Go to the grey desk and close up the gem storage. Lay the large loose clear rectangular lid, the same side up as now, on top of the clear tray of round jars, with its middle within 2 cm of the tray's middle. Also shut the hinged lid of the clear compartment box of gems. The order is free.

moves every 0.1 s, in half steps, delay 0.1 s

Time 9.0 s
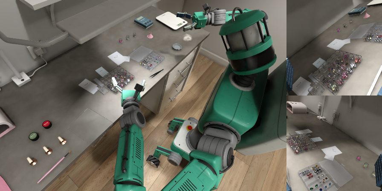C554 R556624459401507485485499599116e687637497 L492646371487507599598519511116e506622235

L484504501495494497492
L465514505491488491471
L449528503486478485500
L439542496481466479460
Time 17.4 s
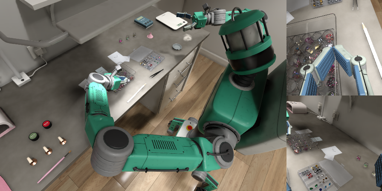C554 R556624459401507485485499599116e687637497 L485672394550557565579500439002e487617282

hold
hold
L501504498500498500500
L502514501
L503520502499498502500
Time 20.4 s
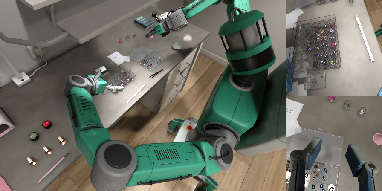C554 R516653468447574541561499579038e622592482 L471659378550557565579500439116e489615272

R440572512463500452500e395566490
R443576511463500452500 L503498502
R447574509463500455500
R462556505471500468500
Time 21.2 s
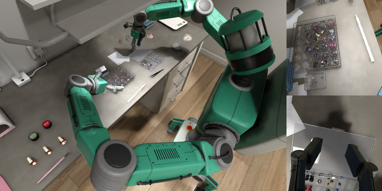C554 R498677471493600505561500579038e587615474 L471659379550557565579500439116e490615272

hold
hold
hold
R504494501 L503496502
R506492502 L505496503
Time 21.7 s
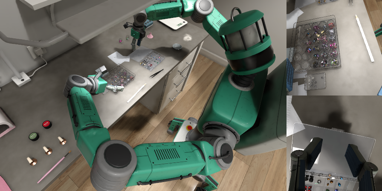C554 R498676471493600506561500579038e587615474 L471659379550557565579500439116e490615272

hold
hold
hold
R498506503500500500497
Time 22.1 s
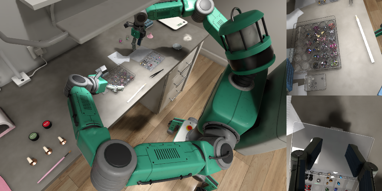C554 R499676471493600506561500579038e588615474 L472659379550557565579500439116e490615272

R495516507500500500495
R493524510
R494526508499500502500
R495526507
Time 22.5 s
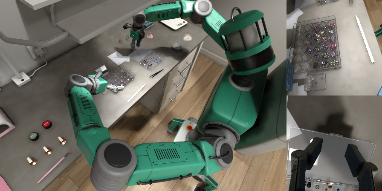C554 R497680473493600505561500579033e586617474 L472659379550557565579500439116e490615272

R498524506
R500520503500500500500
R503514500
R503504500
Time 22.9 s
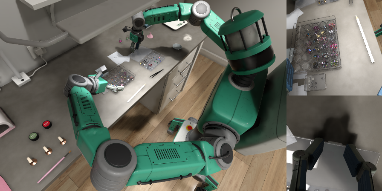C554 R496685474493600505561500579033e585620474 L472659379550557565579500439116e490615272

L503496500
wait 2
R503496500500500500494
R502496501500502500491
hold
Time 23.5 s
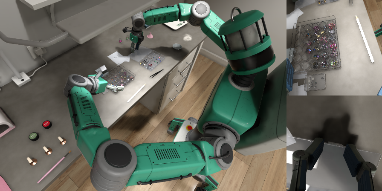C554 R496686474493600505561500579033e585620474 L472659379550557565579500439116e490615272

R504498501
hold
hold
hold
R503498500500500500497
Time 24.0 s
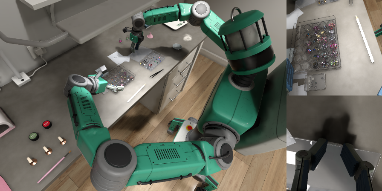C554 R496686474493600505562500579024e585620474 L472659379550557565579500439116e490615272

hold
R503498500500500500493
hold
hold
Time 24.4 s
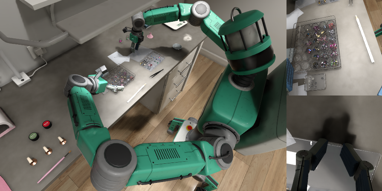C554 R496686474493600505562500579022e585620474 L472659379550557565579500439116e490615272

hold
R503496500500500500490
hold
R502496501500500503500e496512502
R502494501
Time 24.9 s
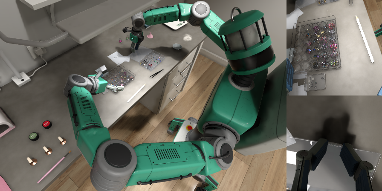C554 R496686474494600505562500579022e584620474 L472659379550557565579500439116e490615272

R504494501502500504500
R504490501505500506500
R504490501504500508500
R503490500504500508500
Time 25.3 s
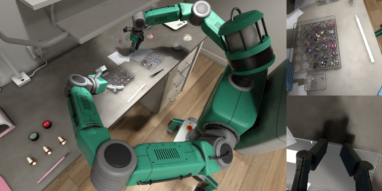C554 R496685474491599508562500579022e586619475 L472659379550557565579500439116e490615272

R503490500505500506500
R503490500505500506500
R503490500504500508500
R503490500504500508500
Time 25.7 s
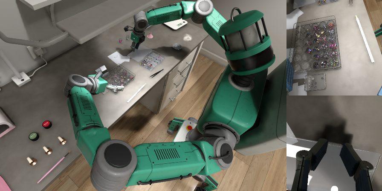C554 R496683473486598511562500579022e588617476 L472659379550557565579500439116e490615272

R504490501505500506500
R504490501505500506500
R504490501504500508500
R503490500504498508500
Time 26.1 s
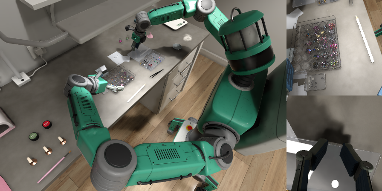C554 R496682473481597515562500579022e590614477 L472659379550557565579500439116e490615272

R503490500505500506500
R503490500505500506500
R504490498504500508500
R504490501505500506500
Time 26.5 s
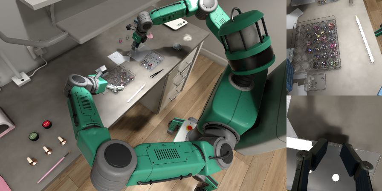C554 R496680473476595519562500579022e592612477 L472659379550557565579500439116e490615272

R504490501505500506500
R504490498505500506500
R504490498505500506500
R504490498505500506500
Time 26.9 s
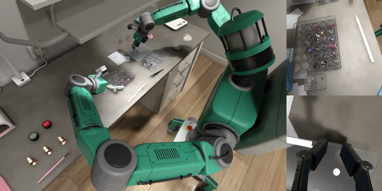C554 R497679473471593523562500579022e594610477 L472659379550557565579500439116e490615272

R504490501504500508500
R504490501504500508500
R506490499505500506500
R504490498505500506500e502502504
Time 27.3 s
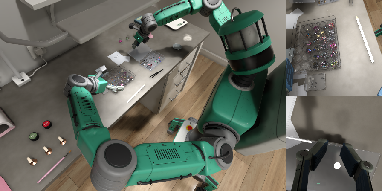C554 R497677473466590526562500579022e596607477 L472659379550557565579500439116e490615272

R504490498505500506500e502502504
R506492499505500506500e502498501
R506490499505500506500e504494498
R506490499505500506500
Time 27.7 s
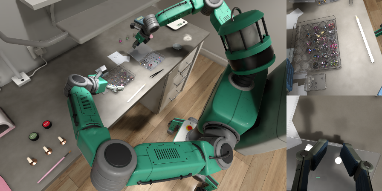C554 R498676472463588529562500579022e598606478 L472659379550557565579500439116e489615272

R506492499505500506500
R504490498505500506500
R504490498505500506500
R506490499504500508500
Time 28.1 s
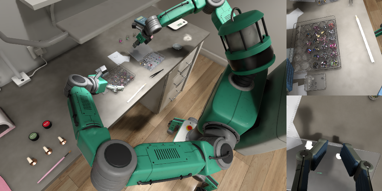C554 R498675472458585533562500579022e599604478 L472659379550557565579500439116e490615272

R506494499
hold
hold
hold
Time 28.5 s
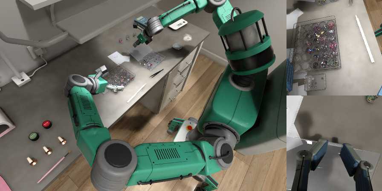C554 R499674472455582535562500579022e600603477 L472659379550557565579500439116e490615272

R503494500502500504500
R504492498505500506500
R507490497505500506500
R506490499504500508500
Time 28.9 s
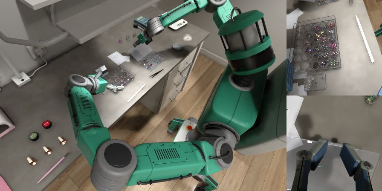C554 R499673472453581536562500579022e601602477 L472659379550557565579500439116e490615272

R506492499505500506500
R506492499505500506500
R507492497505500506500
R507492497505500506500
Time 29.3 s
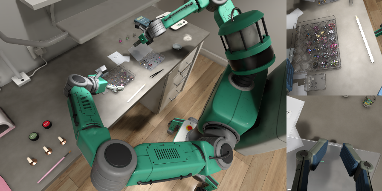C554 R499672471450577539562500579022e602600477 L472659379550557565579500439116e490615272

R504492498505500506500
R504492498505500506500
R507492497505500506500
R507492497505500506500
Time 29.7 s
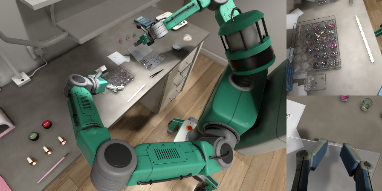C554 R500671471446573542562500579022e603599476 L472659379550557565579500439116e490615272

R506492499505500506500
R506490499505500506500
R507492497505500506500
R507492497505500506500
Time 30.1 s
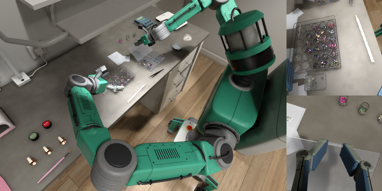C554 R501670470443568545562500579022e604597476 L472659379550557565579500439116e490615272

R507492497505500506500
R507492497505500506500e499506504
R507492497504500508500e498506506
R507494497503500507500
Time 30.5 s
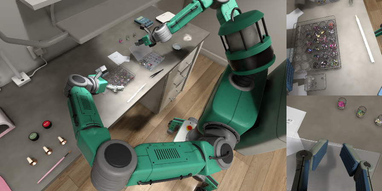C554 R501669469440564547562500579022e604597476 L472659379550557565579500439116e490615272

R507492497505500506500
R507494497505500506500
R505494496505500506500
R506492499505500506500
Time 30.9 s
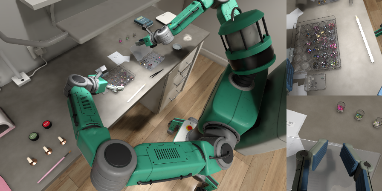C554 R502668469437560549562500579022e605597476 L472659379550557565579500439116e489615272

R507492497505500506500
R507492497505500506500
R507494497505500506500
R507494497505500506500
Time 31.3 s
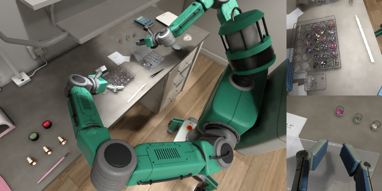C554 R503667468434554552562500579022e605596476 L472659379550557565579500439116e489615272

R507494497505500506500
R507492497504500505500
R507492497505500506500
R507494497505500506500
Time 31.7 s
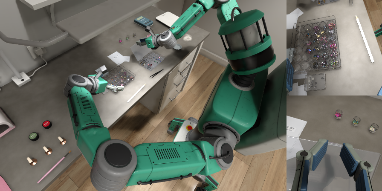C554 R504666467431549554562500579022e605596476 L472659379550557565579500439116e489615272

R505496496
hold
R503496500
hold
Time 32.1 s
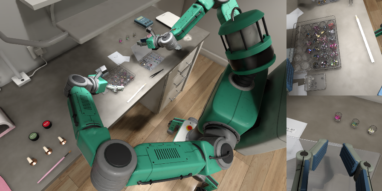C554 R505665467430546555562500579022e604596475 L472659379550557565579500439116e489615272

hold
R504496501502500504500
R507494497505500506500
R508494496505500506500
R508494496505500506500e497510505
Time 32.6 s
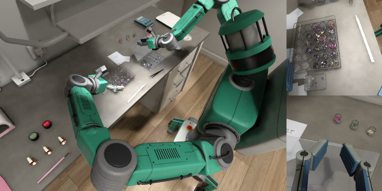C554 R505665467429543556562500579022e604596475 L472659379550557565579500439116e489615272

R507494497505500506500e497510505
R507494497504500508500
R508494496505500506500
R508494496505500506500
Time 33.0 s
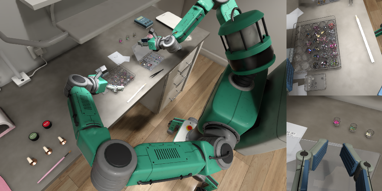C554 R506664466427537557562500579022e604597476 L472659379550557565579500439116e490615272

R507494497505500506500
R507496497505500506500
R508496496505500506500
R508496496505500506500
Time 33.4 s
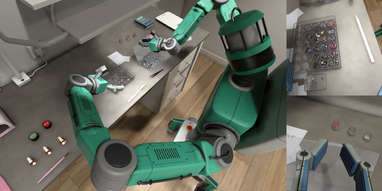C554 R507664465425532558562500579022e603597475 L472659379550557565579500439116e490615272

R508494499505500506500
R508494499505500506500
R508494496505500506500
R508494496505500506500
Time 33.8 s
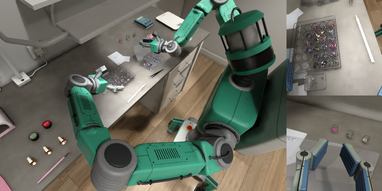C554 R508663464424526559562500579022e602598475 L472659379550557565579500439116e489615272

R508496496504500508500
R508496496504500508500
R508496496505500506500
R508494496505500506500
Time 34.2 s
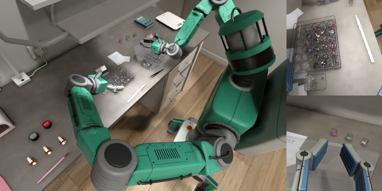C554 R509663463423520560561500579022e601598474 L472659379550557565579500439116e489615272

R507494497505500506500
R508496499505500506500
R510496497504500508500
R508496496506500509500e489514502
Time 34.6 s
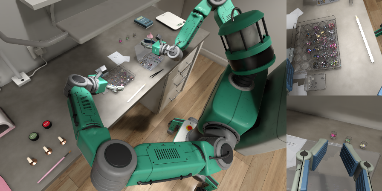C554 R511662462422514561561500579022e599599473 L472659379550557565579500439116e489615272

R505496496505500506500
R504496498504500505504
R506496499
R504498501500500500508
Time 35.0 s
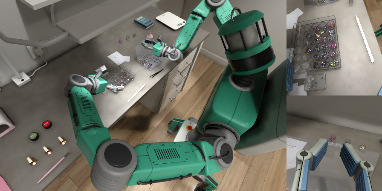C554 R512662462421508561561500579022e598600473 L472659379550557565579500439116e490615272

hold
R502496501500500500510
hold
hold
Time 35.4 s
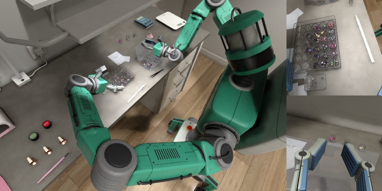C554 R512662462421508561561500579032e598600473 L472659379550557565579500439116e490615272

hold
R503498500
R503498500500500500492
hold
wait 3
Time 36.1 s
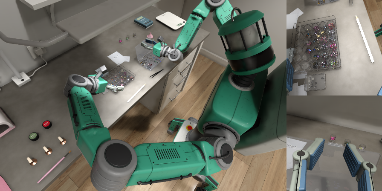C554 R512662461421508561561500579029e598600473 L472659379550557565579500439116e490615272

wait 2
R503496500499500502516
hold
R502498501500500500500
R502498501
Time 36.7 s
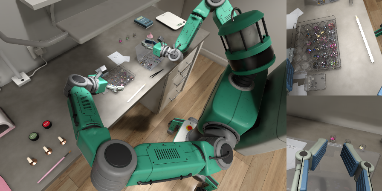C554 R512662461421507561561501579024e598600473 L472659379550557565579500439116e490615272

hold
hold
hold
hold
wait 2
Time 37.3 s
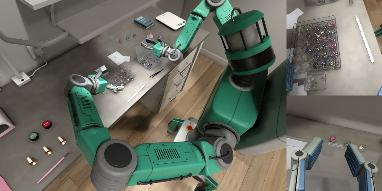C554 R512662461421507561561500579037e598600473 L472659379550557565579500439116e490615272

R507496497493502503519
R516496492478502507500
R520496489464504509500
R519496491455506512500e524522536
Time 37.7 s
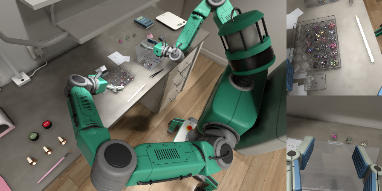C554 R513662460422512561562511578059e599600474 L472659379550557565579500439116e490615272

R512496494448510515500
R508496496441512517500
R505494496439516518500
R506496499437518517500e522534535
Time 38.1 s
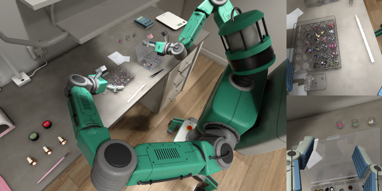C554 R515661458424527559564547561059e604604482 L472659379550557565579500439116e489615272

R503496502439520518500
R502496504440524516500
R502494501441526515500
R500494500441528515500e506528516
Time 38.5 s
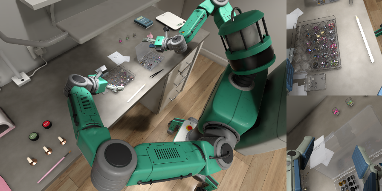C554 R515661459430545555564574521059e608610488 L472659379550557565579500439116e489615272

R502494501445530513500
R502496501451530510500
R497496505458528507500e495520507
R489498512462524502500
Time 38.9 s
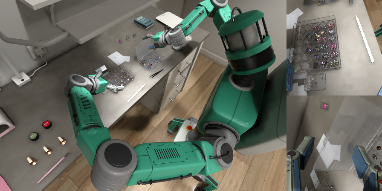C554 R515660459437559550556579477059e609614490 L472659379550557565579500439116e489615272

R483506517471516497500
R480514518485508494500
R485524511493502495497
R495534507496500495500
